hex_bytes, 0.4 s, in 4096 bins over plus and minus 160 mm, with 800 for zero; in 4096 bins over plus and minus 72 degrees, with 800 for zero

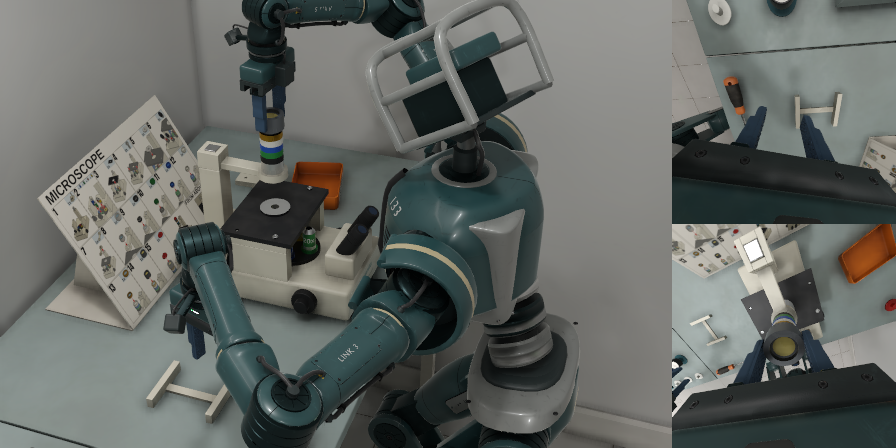R -129 806 1517, -1 100 1, 48 0 88, 49. L -201 984 1081, -1 100 0, -80 0 60, 48. Base. Camera 1161, -1 56 83, 100 1 0

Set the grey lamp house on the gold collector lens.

80980B84D800800800A418008008008008008008FC800800800
